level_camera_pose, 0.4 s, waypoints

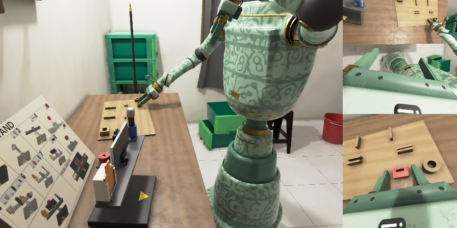R -190 490 1324, -77 62 -15, -20 -2 98, 60. L 145 71 852, -35 90 27, 18 -21 96, 110. Base. Camera 1302, 0 39 92, 100 0 0
R453623581423562485480498598060 L536518463465590527518479596110 B500500500

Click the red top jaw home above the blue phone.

R453623581423562484478498598020
